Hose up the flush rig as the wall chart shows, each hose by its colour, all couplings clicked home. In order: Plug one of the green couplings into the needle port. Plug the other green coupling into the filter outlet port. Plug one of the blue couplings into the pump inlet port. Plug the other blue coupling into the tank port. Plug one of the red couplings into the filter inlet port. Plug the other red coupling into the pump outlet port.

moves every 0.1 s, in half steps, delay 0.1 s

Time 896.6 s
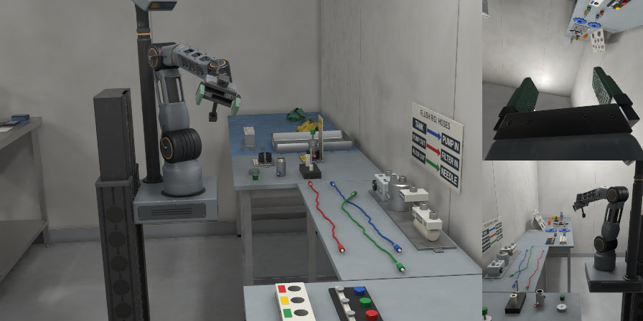C513 R480558675499536407591538514094e430530790

hold
B500500497
B500500490
B500500480
B500500469
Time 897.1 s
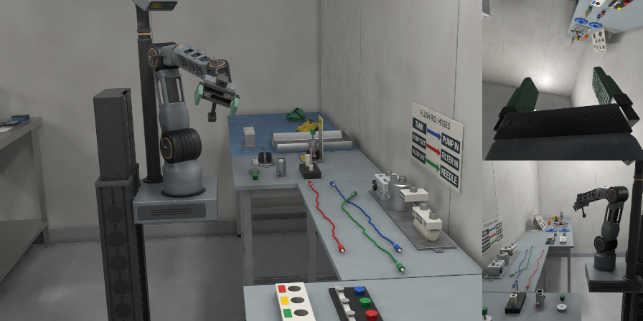C513 R477558674497536407592538511094e430530790

B500500459
R497500499 B500500450
B500500443
B500500436
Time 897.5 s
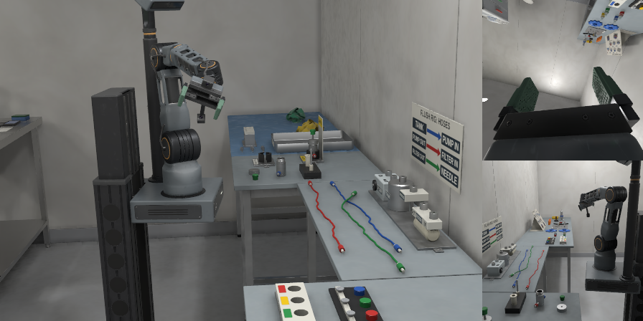C513 R462558668484535408592538498094e432530789

B500500430
B500500425
B500500422
B500500419
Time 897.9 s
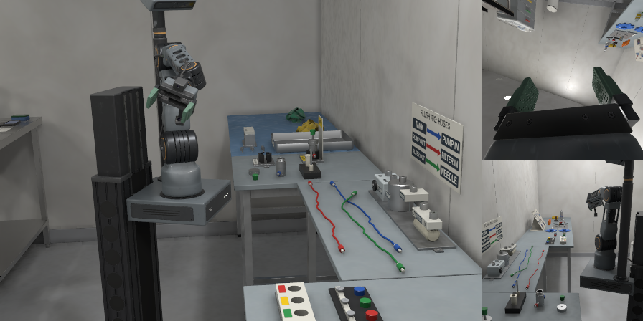C513 R439558663464536414590538479094e436530787

B500500417
B500500417
B500500419
B500500422
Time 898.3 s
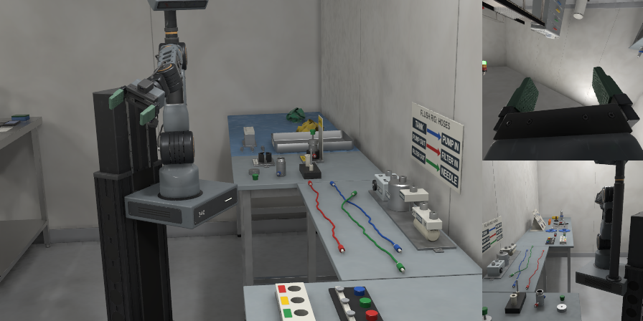C513 R411558663444536425582538458094e438530785

B500500426
B500500431
B500500437
B500500444
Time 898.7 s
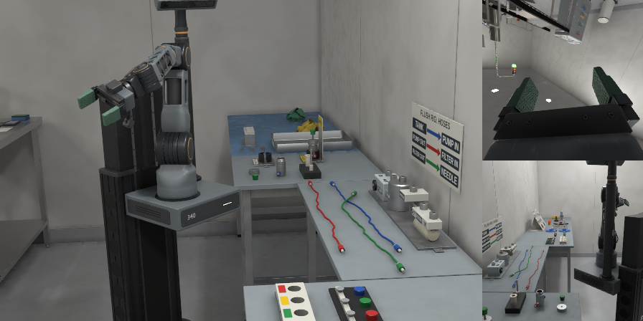C513 R388558668430536438571538441094e440530782

B500500453
B500500462
B500500472
B500500481
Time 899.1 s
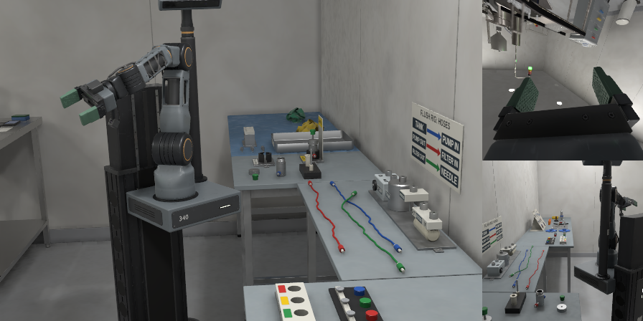C513 R376558674423536447564538433094e441530780

R503500499
B505500498
B515500501
B528500501
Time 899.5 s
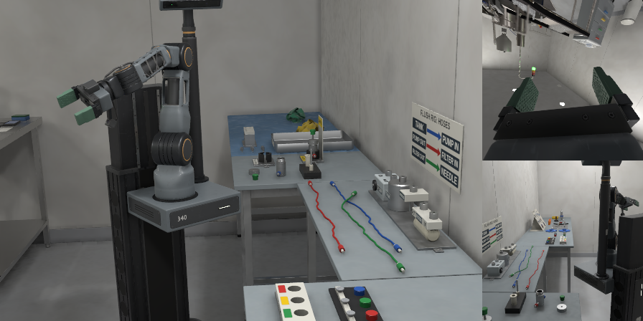C513 R376558673422536448563538432094e443530778

B539500501
B549500501
B557500500
B562500500
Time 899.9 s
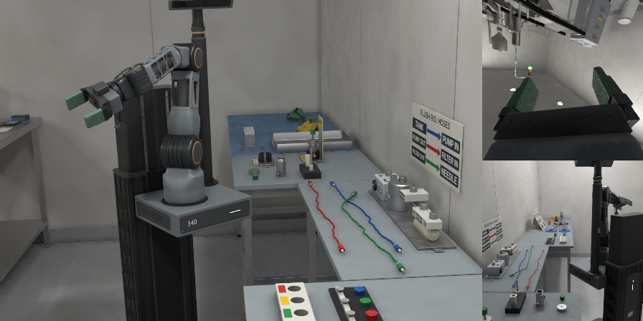C513 R388558656422536448563538432094e455530762

B565500500
B565500500
B563500500
B558500500
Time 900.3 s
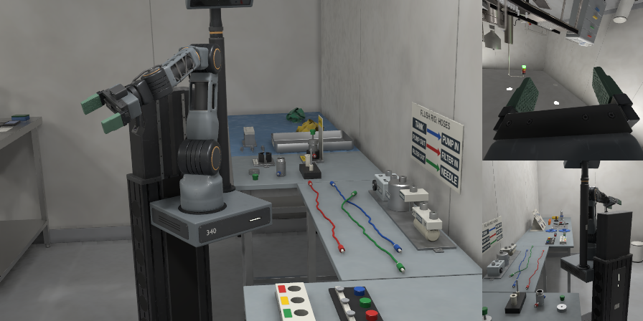C513 R405558634422536448563539432094e471530740

B550500501
B540500501
B530500500
B518500500
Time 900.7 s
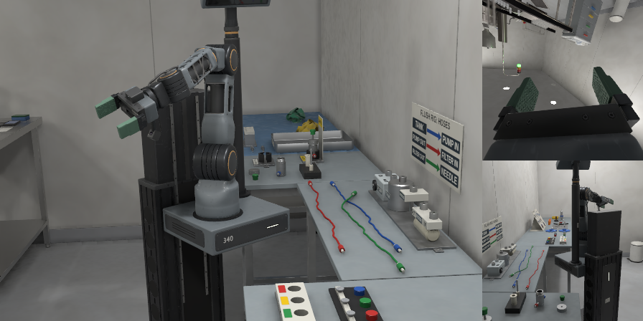C513 R416558620422535448563539433094e482530726

hold
hold
hold
hold
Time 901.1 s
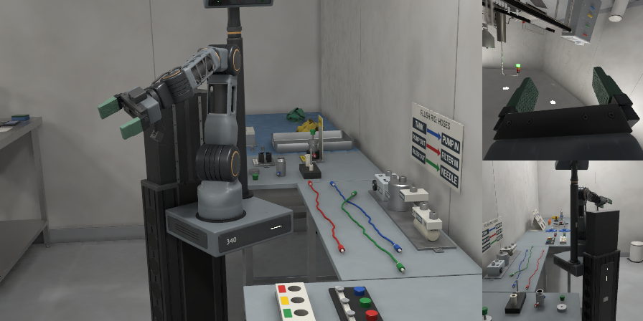C513 R417558619422535448563538433094e483530724

hold
E512504
E536514
E569526
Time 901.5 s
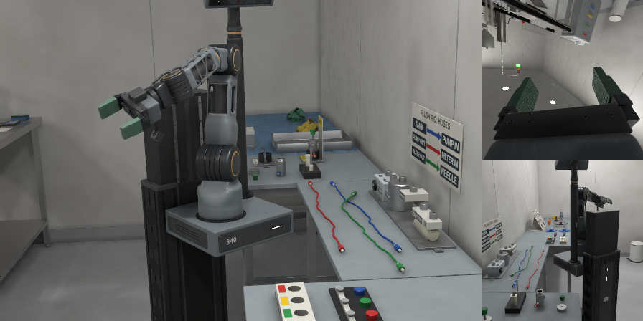C513 R417558618422536448563538433094e483530724

E601538
E628548
E644554
E649556
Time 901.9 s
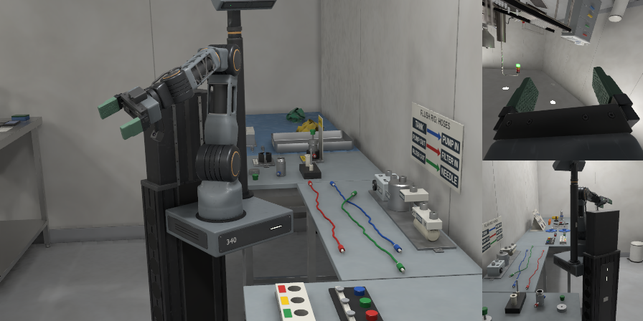C513 R417558618422536448563538433094e483530724

E642553
E623546
E593535
E557522
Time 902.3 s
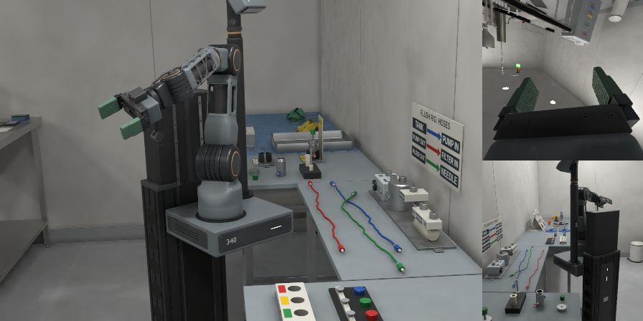C513 R417558618422536448563538433094e483530724

hold
hold
hold
hold
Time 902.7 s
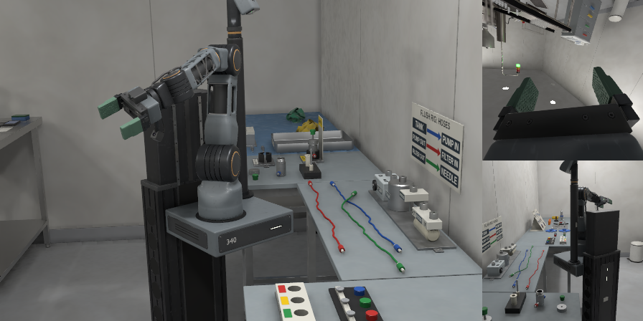C513 R417558618422536448563538433094e483530724

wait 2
R513508491495500492500
R530516481490498483500
R547526471486498475500
R557530466483496470500
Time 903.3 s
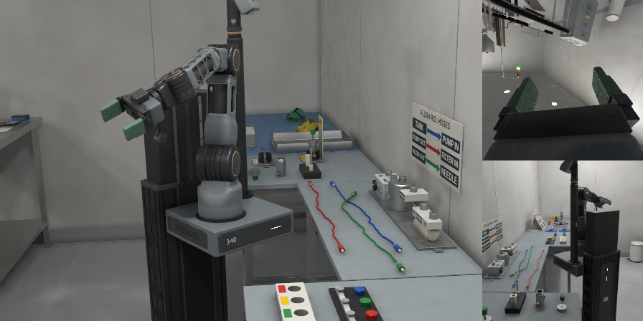C513 R421560616426539445566530431094e482529724

R565534464483498466500
R567534465484498463500
R569536469486498463500
R572534471486498463500
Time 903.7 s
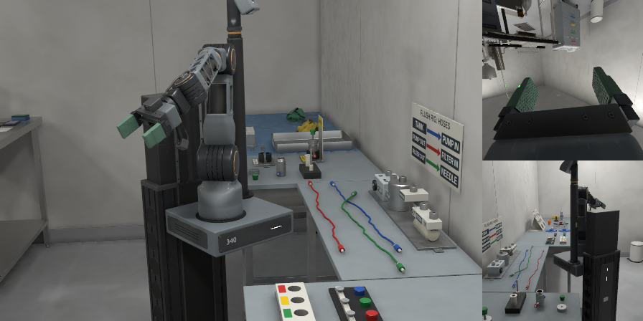C513 R435567608438549439571504430094e479529721

R576534475488500463500
R578534476490502461500
R580534480492502461500
R581534484492502461500
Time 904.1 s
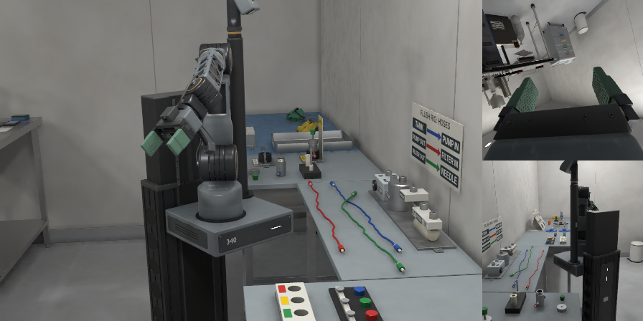C513 R451575603452559435568478430094e477528718

R583534488494504462500
R585532490496504462500
R588532493498504462500
R586532498500506460500
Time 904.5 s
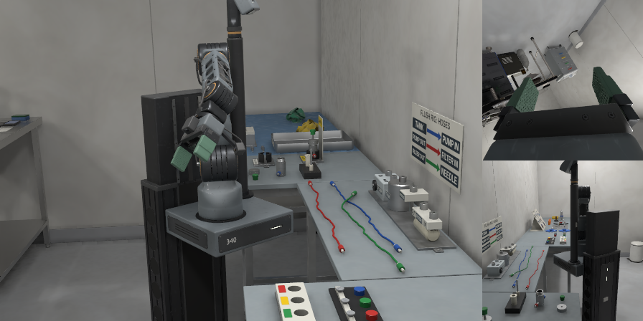C513 R469582600468567434556457429094e476528715

R589530503502506460500
R591530505504508461500
R591530509506508463500
R592530513508508463500
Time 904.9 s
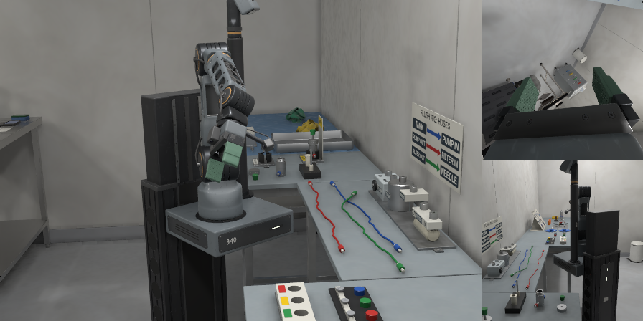C513 R489588601484575436538445426094e476527711

R590528519508510463500
R591528523510510463500
R593526527513510465500
R591526531515512464500
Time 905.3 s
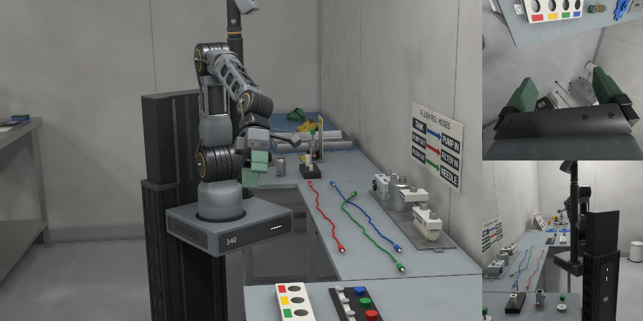C513 R508594605500581442516443420094e476527708

R590526535517512466500
R590524539519512466500
R589524544519514468500
R587524548521514470500
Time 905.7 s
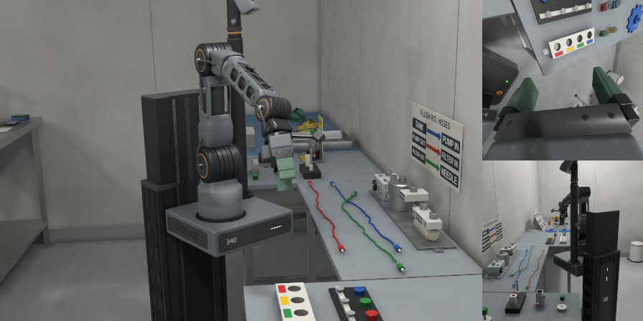C513 R528600613516586451495452413094e478527705

R585522552523514472500
R584520556526514473500
R580520561526516475500
R579520565528516477496
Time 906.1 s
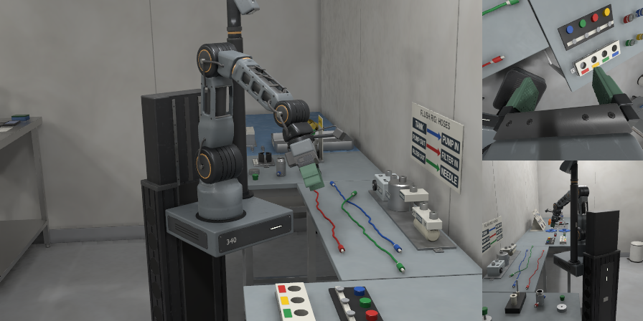C513 R546604624528589464476470408094e481528702

R577520567528516477500
R573520569530516479494
R569518574530518481500
R568516576531518485500
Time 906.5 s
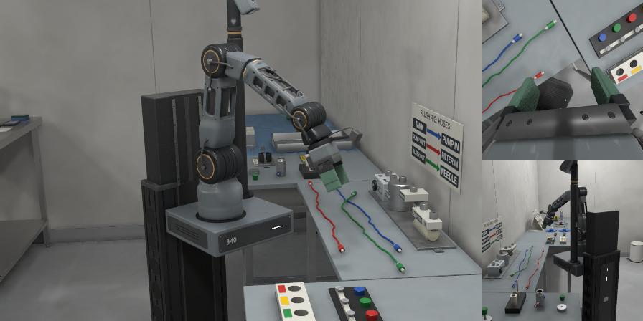C513 R562609639538590478461494408088e485528700

R564516578533518487500
R562516580533516487495
R558514583533518489500
R555514585535518491497
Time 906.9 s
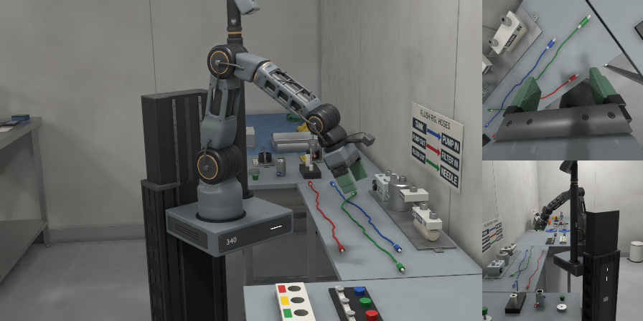C513 R576612655545589493450519416083e490529699

R551514587535518493500
R547514590534518497497
R543512592534518499500
R539512593536518499496
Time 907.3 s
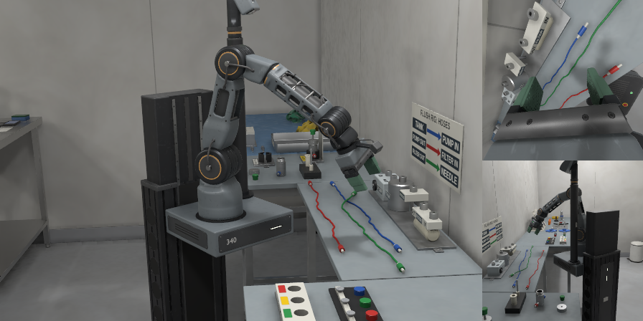C513 R586615674548587508439540431077e495530699

R535512593536518500500
R533514593534518503497
R529512594533518505500
R525512588531516507500
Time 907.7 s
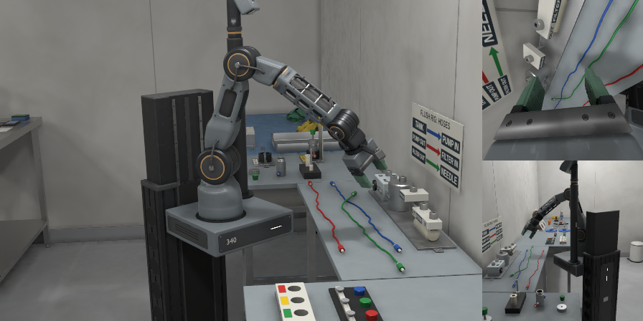C513 R594618694550584523431554453070e500531701

R513506555520510504500
R506502520
hold
hold
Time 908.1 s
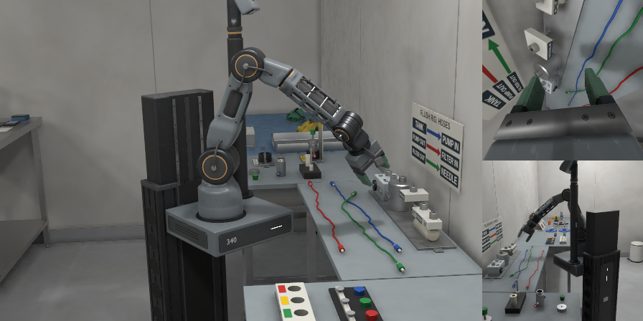C513 R597619704549582530426557464070e502532702

hold
hold
R506506540515508505496
R514512579527516509493
R516516599531518513500
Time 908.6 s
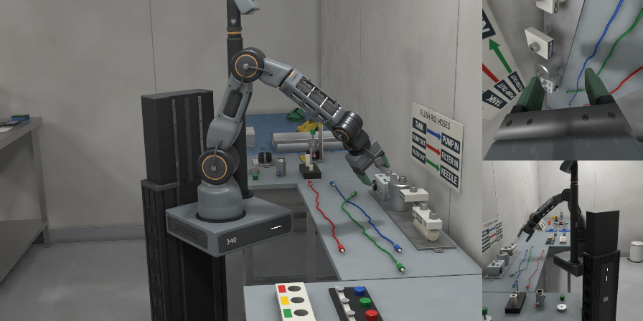C513 R598620709549581534424558471070e505532703

R513514597532518515492
R507514598532518515500
R505516598532518517500
R501518596530518519500
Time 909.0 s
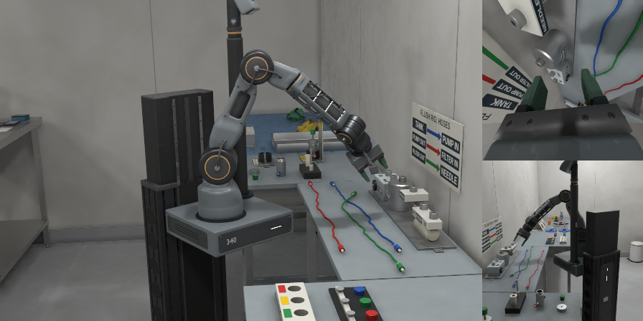C513 R601624730546577545416553495059e510535708

R499518597530516519497
R495518597528516519500
R495520597528518521500
R493522597526518524500
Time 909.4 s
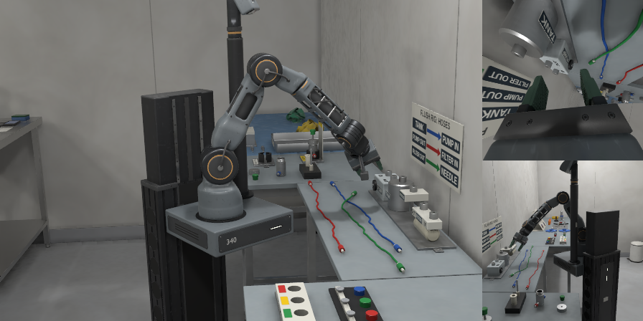C513 R601628751541573555409539516056e516538714

R489526597527516526500
R487530598525516526500
R487536596523516526500
R491542591520516524500
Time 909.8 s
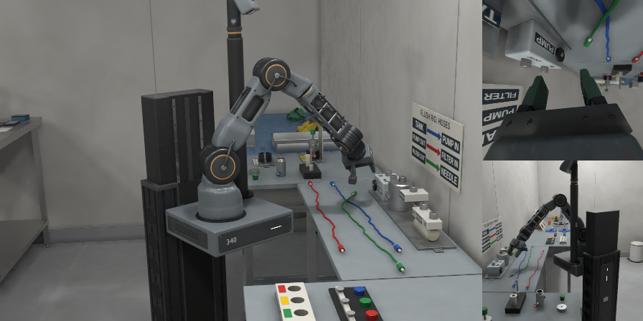C513 R599634772535569563407517533056e522543722

R494548581518514520500
R502544560512510515500
R508538537507506507500
R506522516
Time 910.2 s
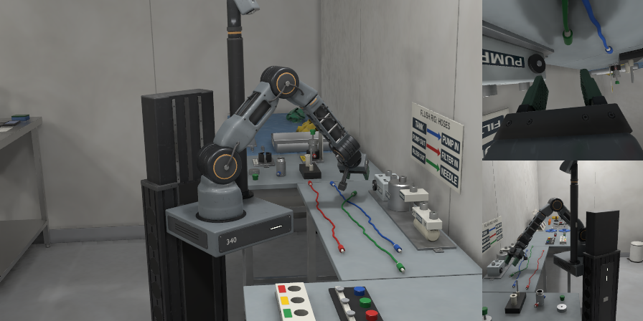C513 R598643787532566567409501543056e528551729

hold
R500498500500500500500
hold
hold
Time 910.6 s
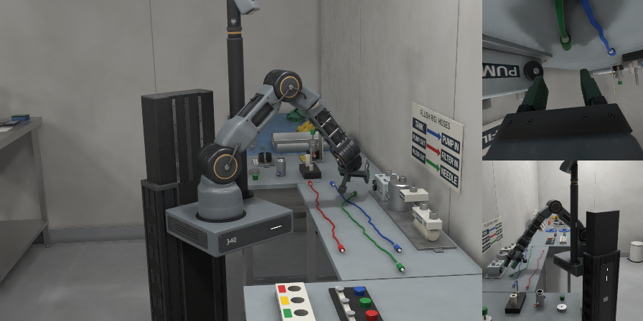C513 R599645788532566568410500543056e528551730

R494510503498498502478
R488522505496498502500
R487534507492498503500
R486540505490498503500
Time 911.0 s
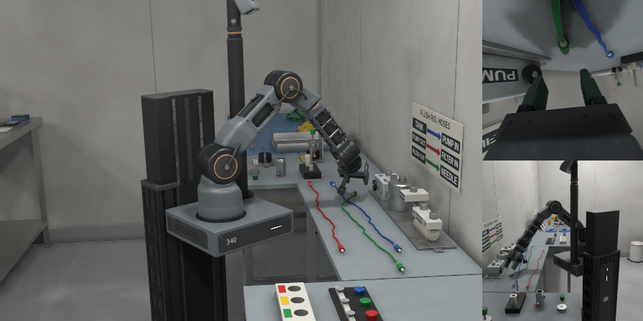C513 R597648789531568567409500542056e529553731

R490542503492498503500
R496538500496498502500
R498530500
R500520500
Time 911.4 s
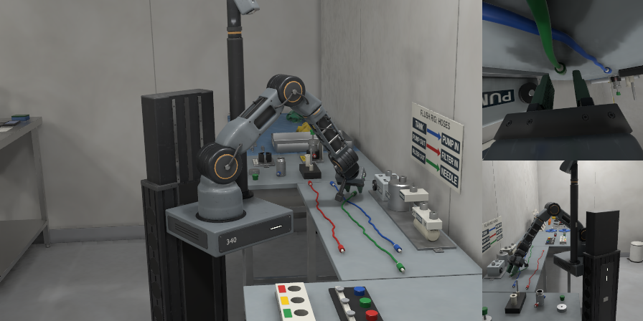C513 R596657790529571564409500541034e532557734

R498510500
hold
hold
R500502500500500500466
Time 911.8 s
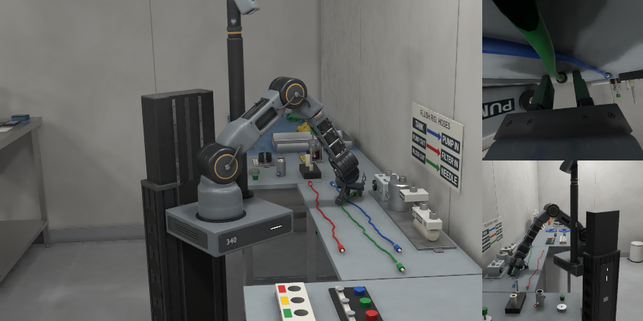C513 R596658790529571564409500541034e532557734

hold
hold
hold
hold
hold
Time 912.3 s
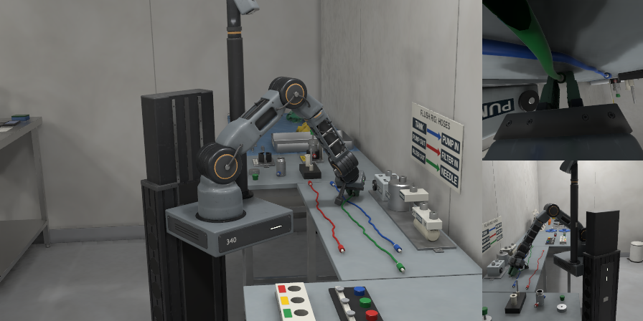C513 R595658790528571564409499541014e532557734

hold
hold
R500484498496498496500
R499468494493494491500
R497456488488490483500
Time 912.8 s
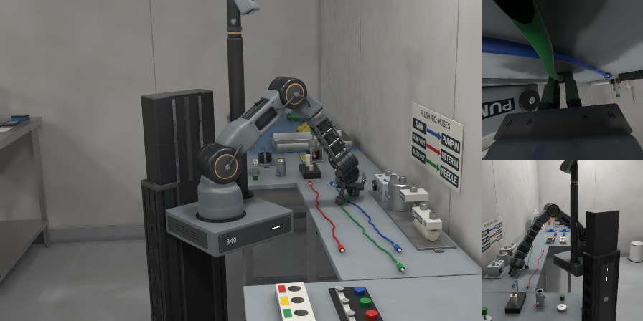C513 R596656790529572563408502540013e531555733

R498458482482484476500
R502458478477482474500
R503458474478482476500
R505460467478480476500
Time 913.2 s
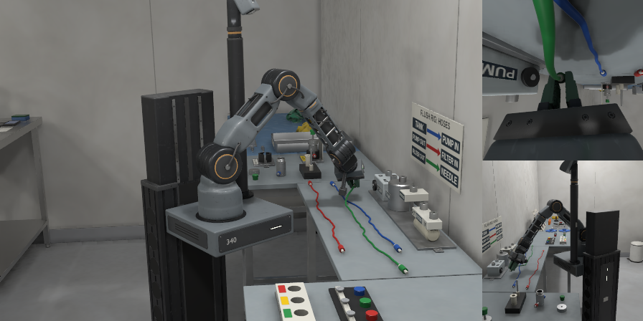C513 R595647786534575557406522527013e524548730

R506462461478480476500
R508462457478480478500
R510464455476480478500
R511464451476480478500
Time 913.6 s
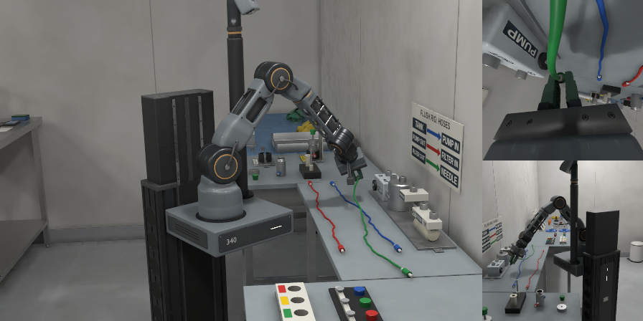C513 R597639777539577550409541508013e519543726

R513466448476478480500
R513468445474478480500
R514470442474478480500
R516472440474478480500
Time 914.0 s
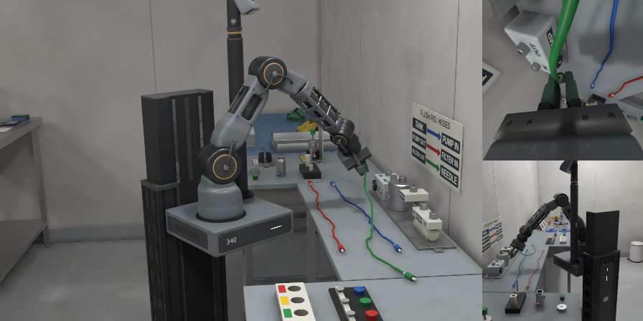C513 R599632766544580542417554485013e515539721

R518472438474478482500
R520474436474478484500
R520476436474478484500
R522478438474478482500
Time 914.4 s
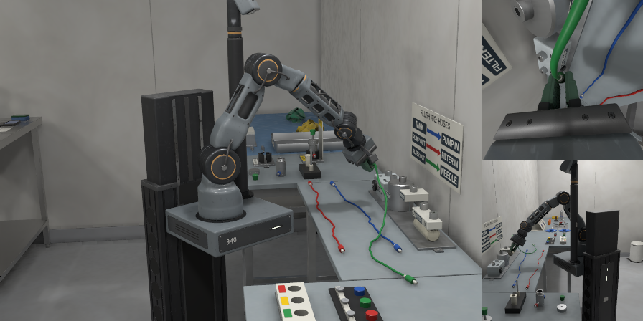C513 R603626753547581535429558461013e512536716

R524480437474476482500
R524482437474476484500
R524484439472478485500
R524486441472478485500
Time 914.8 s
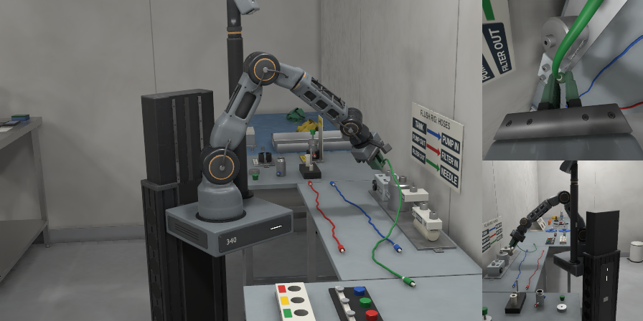C513 R608622739552581528445556438013e512536712

R527486443472478485500
R529490445473478487500
R529492449473478487500
R530494453473478487500
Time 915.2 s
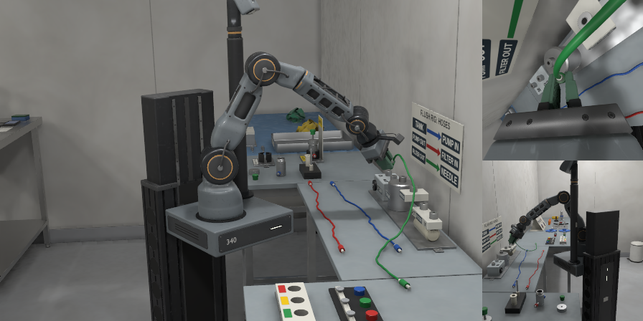C513 R614619727556580521463547420013e513536710

R530496455471478487500
R530498461471478487500
R531500465471478489500
R531502471469480489500
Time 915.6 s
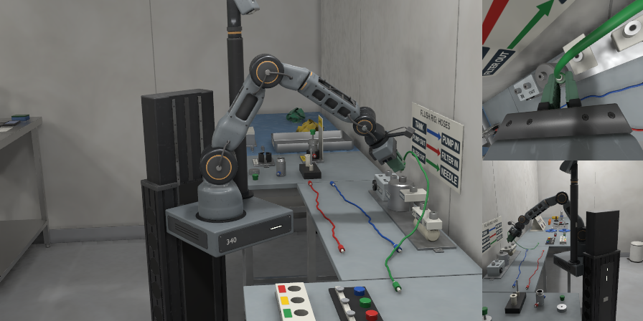C513 R620619718561578514481531407013e517538708

R532502475469480489500
R530506481471480491500
R527508487473482493500
R522506494477488494500
